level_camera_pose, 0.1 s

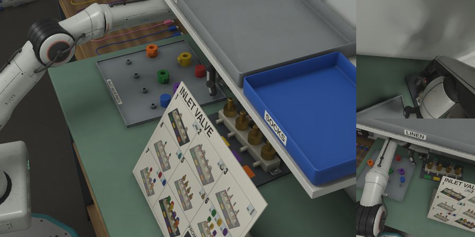R 116 1088 1293, -9 97 -23, 89 -3 -45, 41, tips 21 24 176, 22 110 178, 9 62 104, -14 57 92, -31 57 81. Base. Camera 1130, -2 68 74, 100 3 0
R529772573491597477589497455041t500500500i500500500m500500500r500500500l500500500 B500500500

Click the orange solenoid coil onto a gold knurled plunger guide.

R525773583499599490590497457040i500499500m500500501r500500502l501499501
